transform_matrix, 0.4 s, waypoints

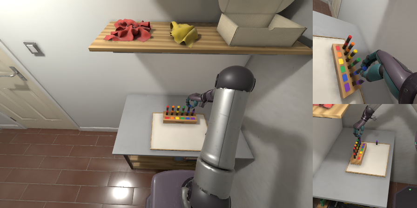R 609 -73 174, 5 6 -100, 70 71 8, 8, tips 15 36 124, 24 59 125, 7 59 125, -10 43 56, -22 42 51. Base. Camera 21 156 868, 65 2 -76, 3 -100 0
matrix: -0.709 0.704 0.046 0.609 0.705 0.706 0.064 -0.073 0.013 0.078 -0.997 0.174; gripper: 0.008; thumb: 0.015 0.036 0.124; index: 0.024 0.059 0.125; middle: 0.007 0.059 0.125; ring: -0.010 0.043 0.056; little: -0.022 0.042 0.051
base: 0.000 0.000 0.000

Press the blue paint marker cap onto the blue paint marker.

matrix: -0.709 0.704 0.047 0.609 0.705 0.706 0.064 -0.073 0.012 0.078 -0.997 0.154; gripper: 0.000; thumb: 0.017 0.053 0.118; index: 0.022 0.051 0.122; middle: 0.006 0.051 0.122; ring: -0.010 0.042 0.056; little: -0.021 0.042 0.051
